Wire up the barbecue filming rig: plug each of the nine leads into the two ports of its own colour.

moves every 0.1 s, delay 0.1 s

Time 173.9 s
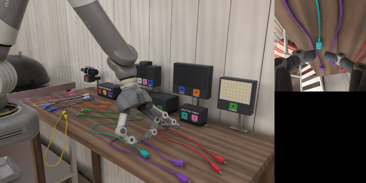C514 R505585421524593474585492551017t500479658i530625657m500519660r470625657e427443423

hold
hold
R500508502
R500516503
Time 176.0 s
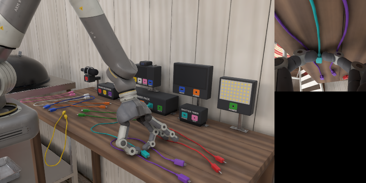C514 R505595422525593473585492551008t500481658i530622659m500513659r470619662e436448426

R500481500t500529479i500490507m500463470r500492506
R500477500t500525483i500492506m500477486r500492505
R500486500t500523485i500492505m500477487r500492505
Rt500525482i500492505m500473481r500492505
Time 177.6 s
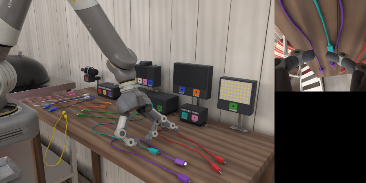C514 R505587422525593473585492551023t500476658i530624657m500522660r470621660e429444424

R500486500r500505496
R500483500
R500485500t500501500m500499500
R500490500
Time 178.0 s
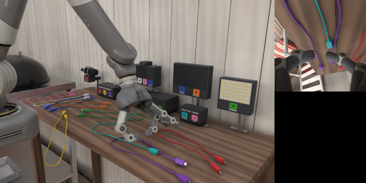C514 R505582422525593473585492551022t500476658i530625657m500522660r470624658e425443423

hold
hold
hold
hold
R502502501500497500500t500502500m500498500
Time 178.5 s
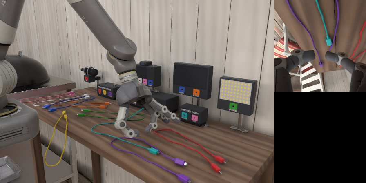C514 R505579422525593473585492551021t500477658i530625657m500521660r470625657e423442423

R505504502500494500500t500503499i500498502m500494498r500499501
R507507503500490500500t500502500i500500501m500498500r500500499
R509509504500487500500t500505498i500497503m500492497r500498502
R509509504500487500500t500500501i500500499m500502501r500501499
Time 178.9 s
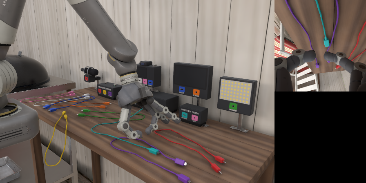C514 R507581423527593475580492559016t500478657i530624657m500518659r470624658e425442423

R510508504500487500500m500502501
R508507503500490499500i500504496
R505505502501493499500t500499500i500505496
R502502501501496500500
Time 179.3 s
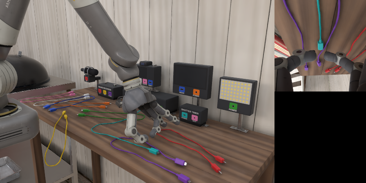C514 R511585424531593480568493573016t500479658i530620661m500518660r470623658e429444422

hold
Ri500501499
hold
R500501500500501500500
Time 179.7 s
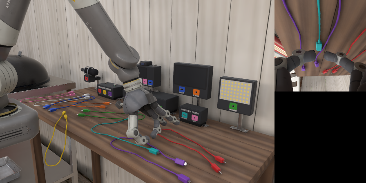C514 R511585425532593482565492575016t500479658i530625657m500519660r470623659e429444422

R498508502500505500500
R497515505500509500500
R497518505499508500500
R498516502499505500500
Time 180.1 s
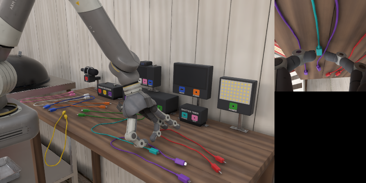C514 R511590426530593480572492569016t500479658i530625657m500519660r470623659e432446424

R499512500
R500509500
R502506498
R505503496
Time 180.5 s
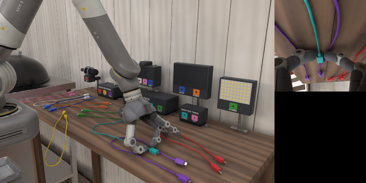C514 R510595426529593478574493567016t500479657i530625657m500519660r470623659e437448427

hold
hold
Rt500499502m500501501
hold
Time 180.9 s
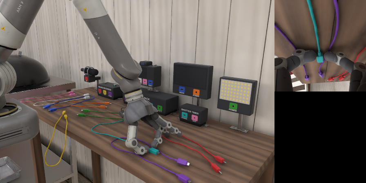C514 R512595425529593478574493567016t500479657i530625657m500518660r470623659e438449427

Rt500503502m500497501r500502498
Rt500504501m500495500
Rm500495500
Rt500499500m500499500
Rt500509495i500497502m500484491r500501499
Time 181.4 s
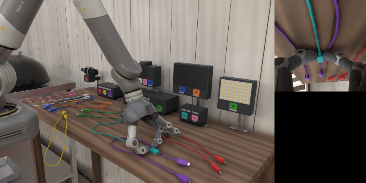C514 R512595425529593478574493567011t500482658i530625657m500516660r470622659e438449427

Rt500518488i500494505m500470479r500497502
R500501500t500525483i500493506m500462469r500494505
R500497500i500492506r500492506
R500491500t500526482i500492506m500462469r500494504
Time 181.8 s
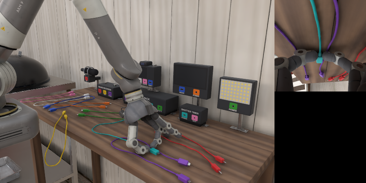C514 R512595425529593478574493567009t500482657i530621660m500515659r470618663e438449427

R500482500t500526482i500492506m500463471r500495503
R500476500t500523484i500492505m500467475r500497502
R499484500t500520486i500492505m500470479r500497502
R500495500t500516489i500492505m500475483
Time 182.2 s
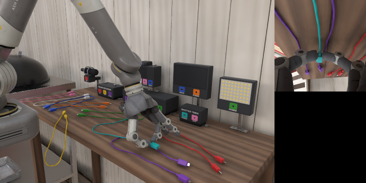C514 R512588425530593478574492567008t500483659i530611668m500514660r470604673e432446425

Rt500513491i500492505m500479487r500501499
Ri500492505r500503498
Rt500513492i500493504r500504497
Ri500518488r500510494
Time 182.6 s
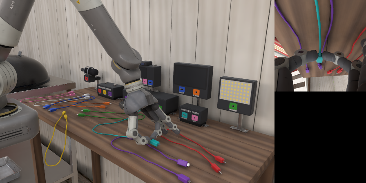C514 R512587425529593478574493567008t500483658i530601674m500514660r470601675e432445424

Ri500523484r500510493
Ri500522484r500510493
Ri500514489r500510493
hold
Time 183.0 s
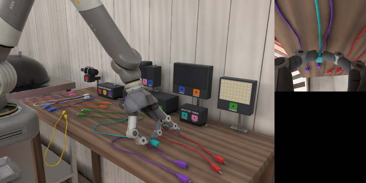C514 R512587425529593478574493567008t500483659i530619662m500514660r470606672e432445424

Rr500510493
Rr500510492
hold
hold
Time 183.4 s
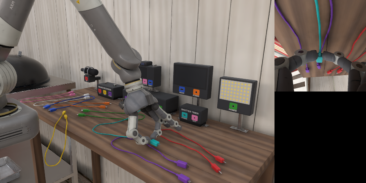C514 R512587425529593478574493567008t500483659i530626655m500514660r470614666e432445424

hold
R501489503500496500500
R504480508500490500500
R508479517499480500500
R512484525499470501500
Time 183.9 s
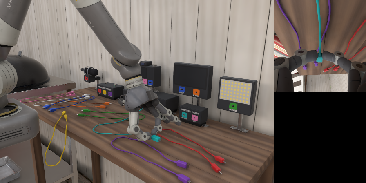C514 R512582427531593480568493573008t500483659i530626655m500514660r470616664e428444423

R514489528498465501500
R515491528498464500500e504502484
R514494529499464500500
R514498529499465500500
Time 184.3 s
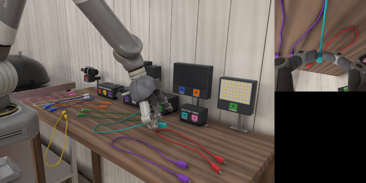C514 R518577439537593495525496597008t500483659i530626655m500514660r470617664e427443418

R514503529499465499500
R515507529499465499500
R517511529499465499500
R518515532499465499500
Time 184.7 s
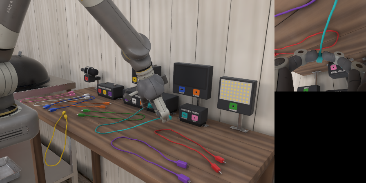C514 R525577453535593512471499596008t500483659i530626655m500514660r470617664e435448409

R523519536500470499500
R527520537500477499500
R524516531500487499500
R518508521
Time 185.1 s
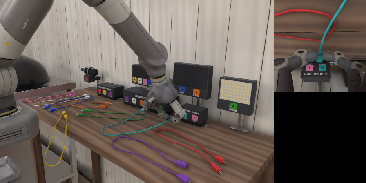C514 R535585468527593525432500573008t500483659i530626655m500514660r470617664e454462401

R509502510
R503500503500500499500
hold
hold
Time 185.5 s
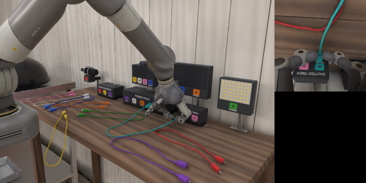C514 R540587474527593526429501570008t500483659i530626655m500514660r470617664e459467404

R505500507501500499500
R511500514502500499500
R511501514
R508500509
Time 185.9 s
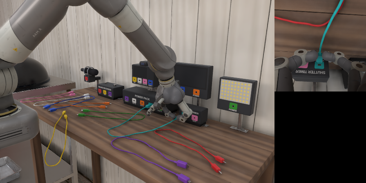C514 R543587477528592527429501570008t500483659i530626655m500514660r470617664e461468405

R505499506
R504499505
R504500504
R504501504
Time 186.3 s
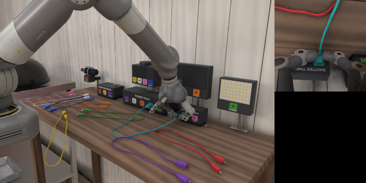C514 R545587480528592528429500570008t500483659i530626655m500514660r470617664e463470407

R505501505
R506501507
R506501508500499500500
R507500508r500509492
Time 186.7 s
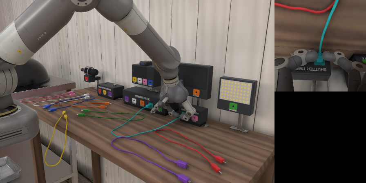C514 R546588481528592527429500570008t500483658i530626655m500514660r470617664e464471408

hold
Rr500509492
R501500504r500508492
R499499501r500508492
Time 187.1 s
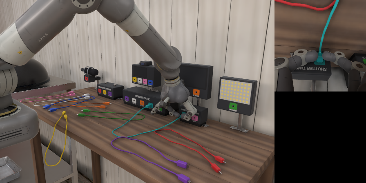C514 R547588481527592528428500569008t500483658i530626655m500515660r470622659e465472408

hold
R500500501500501500500
Rr500500499
hold
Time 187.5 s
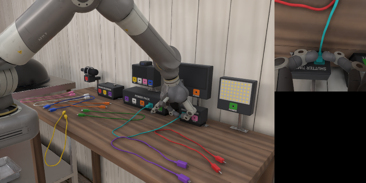C514 R547587481528592528428500570008t500483658i530626655m500514660r470627655e464471408

R500500501t500510494m500484490r500501499
Rt500503498m500494497r500502498
R499499499t500499500m500501500
R495497495t500498500m500502500r500503497
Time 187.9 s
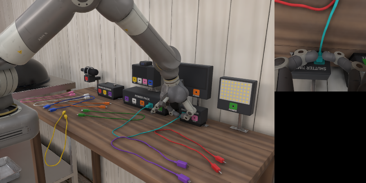C514 R547587481528592528428501570008t500483658i530626655m500514661r470624657e464471408

R489493491500502500500t500496500m500504500r500503497
R477484485500508501500t500494500m500507500r500503497
R466476482500515501500i500499501m500505500r500502498
R463480489500522500500r500501499
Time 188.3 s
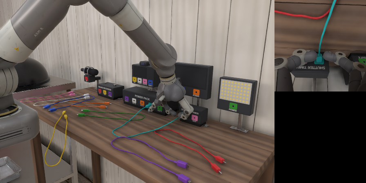C514 R542584477529592527432500574015t500480658i530626655m500518661r470624658e458465407

R465489497500528501500t500499500r500502498
R468494503500530501500i500499501
R469494503500529501500e469481536
R469495503500529501500e473487529
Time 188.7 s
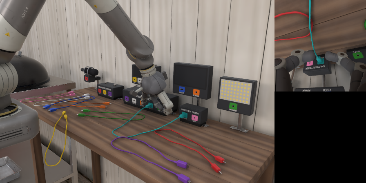C514 R528578475536592516461499592021t500477658i530626656m500521661r470623659e440450421

R470496504500532501500e477491528
R470497506500533501500
R469497509500534501500
R470497510500536500500
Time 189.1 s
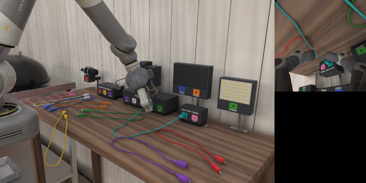C514 R512576476538592497513498599021t500477658i530625657m500521661r470623659e429445433

R471498512500537500500
R472500513500537501500
R472501513500536501500
R472501512500536500500
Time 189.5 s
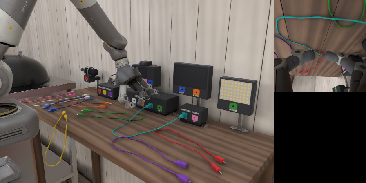C514 R499575481531592478564497577021t500477658i530625657m500521661r470623659e427446442

R471500512500536500500
R471500512501536500500
R472500512501536500500e507508511
R472500512500536500500
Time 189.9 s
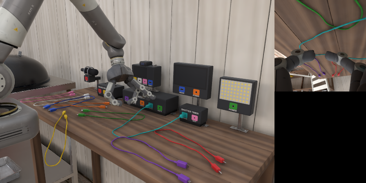C514 R486575486515593466595496530021t500477658i530625657m500521661r470623659e428449450

R472501512500537500500
R471501513500536500500
R471501512500536500500
R472501512501536500500
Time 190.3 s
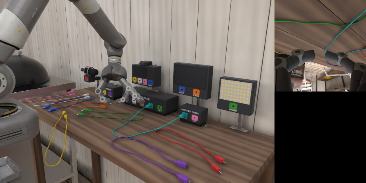C514 R473575492495593463596495474021t500477658i530625657m500521661r470623659e430451454

R472501511500536500500
R471502511500536500500
R471503512500536499500
R471504512500536499500
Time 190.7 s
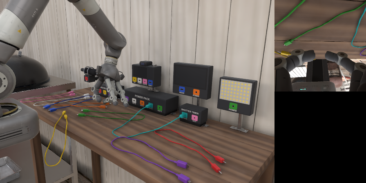C514 R459576497477593471567494426021t500477658i530625657m500521661r470623659e428451455

R471505511500536500500
R471505511500536500500
R472506512500536500500e490492491
R473509511500535500500e491493492
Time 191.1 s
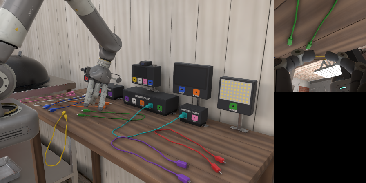C514 R446578503466593487517492402021t500477658i530625657m500521661r470623659e424449453

R482515507500524500500e496498498
R492520503500510500500e504504505
R498515501e506504505
hold
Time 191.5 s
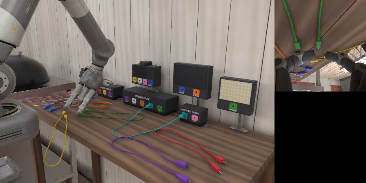C514 R438584507463593499481492402021t500477658i530625657m500521661r470623659e423448453

R500500500
hold
hold
hold
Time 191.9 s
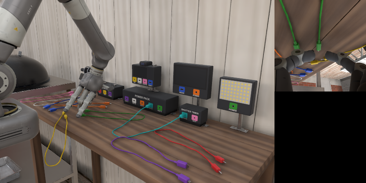C514 R438585507463593499481492402021t500477658i530625657m500521661r470623659e424448454

R499508499
R499516499
R500519499
R500517499
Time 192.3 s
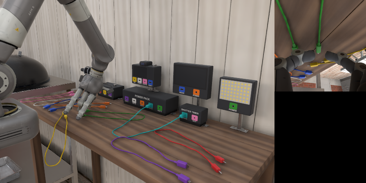C514 R437589507463593499481492402021t500477658i530625657m500521661r470623659e425450455

R499513499
R500509500
hold
hold
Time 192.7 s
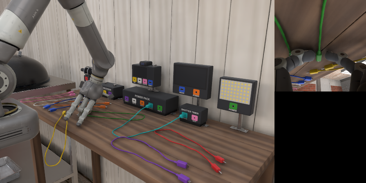C514 R437595507463593499481492402020t500477657i530625657m500521661r470623659e428452458

Rt500503501m500495500r500502498
Rt500504501m500494500
hold
Rt500504500m500494499
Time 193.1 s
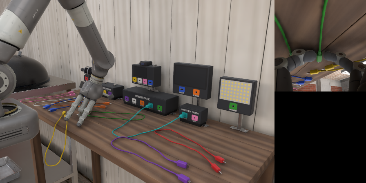C514 R437595507463593500481492402013t500480658i530625657m500517661r470622659e428452458

Rt500503500m500494499
Rt500502498i500499501m500493496r500502498
Rt500512492i500496503m500478485r500499501
Rt500521486i500493506m500467473r500496504
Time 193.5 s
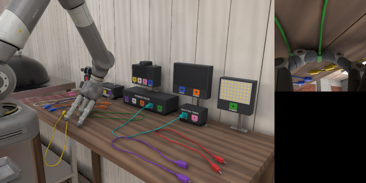C514 R437595507463593500481492402008t500481657i530625657m500513660r470622660e428452458

Rt500522485i500492506m500466472r500492506
R500495499t500521488i500492506m500468477r500491507
R500490500t500517490i500492506m500472481r500492506
R500482500t500515492i500492505m500476485r500492505
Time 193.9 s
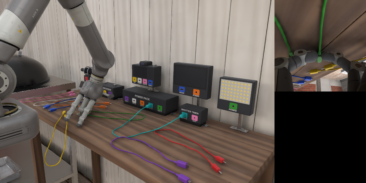C514 R437594507463593499481492402006t500483657i530615664m500512659r470614666e428452458

R500477500t500512494i500492505m500480488r500492505
R500483500t500511494i500492505m500481489r500494504
Ri500492505r500493504
Ri500492505r500496502
